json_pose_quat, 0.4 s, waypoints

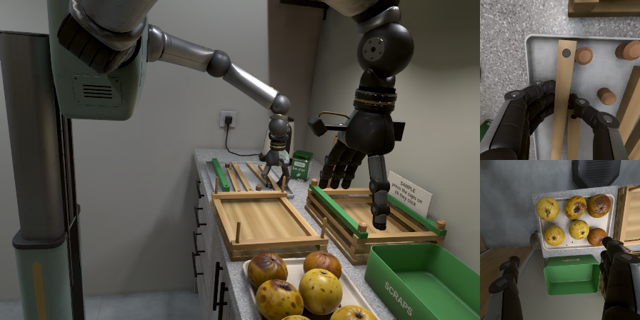R 505 -454 302, 0 0 -100, 0 100 0, 126, tips 0 -75 145, 23 74 147, 0 74 147, -23 74 147. L 619 279 23, 7 0 -100, -100 2 -7, 17, tips 0 21 145, 23 -14 146, 0 -14 147, -23 -14 147. Base. Camera 198 -934 521, 21 93 -31, 98 -19 8
{"right": {"position": [0.505, -0.454, 0.302], "rotation": [0.001, 0.000, -1.000, -0.001], "gripper": 0.126, "thumb": [0.000, -0.075, 0.145], "index": [0.023, 0.074, 0.147], "middle": [0.000, 0.074, 0.147], "ring": [-0.023, 0.074, 0.147]}, "left": {"position": [0.619, 0.279, 0.023], "rotation": [0.023, -0.700, 0.713, -0.025], "gripper": 0.017, "thumb": [0.000, 0.021, 0.145], "index": [0.023, -0.014, 0.146], "middle": [0.000, -0.014, 0.147], "ring": [-0.023, -0.014, 0.147]}, "base": [0.000, 0.000, 0.000]}

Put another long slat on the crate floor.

{"left": {"position": [0.614, 0.274, 0.087], "rotation": [0.025, -0.700, 0.713, -0.026], "gripper": 0.001, "thumb": [0.000, -0.006, 0.132], "index": [0.023, -0.002, 0.141], "middle": [0.000, 0.000, 0.141], "ring": [-0.023, 0.000, 0.141]}}
